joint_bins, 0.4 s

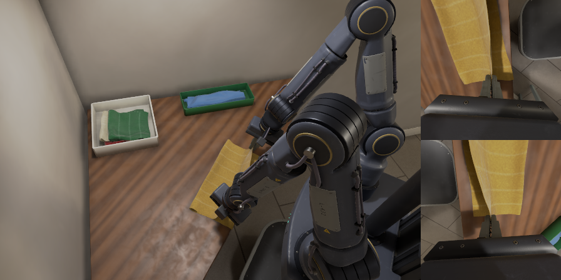R joints -25 32 -12 130 -60 17 -26, 383 -129 52, 25 3 -97, 96 11 26, 2. L joints -40 36 -36 135 24 4 -118, 364 145 41, 25 -7 -97, -94 24 -26, 2. Torso joints 459. Base. Camera 233 518 889, 28 -56 -78, -87 -49 4

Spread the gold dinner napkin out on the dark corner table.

114 146 106 127 104 107 155 8 142 134 143 130 129 115 127 8 129 128 128 128
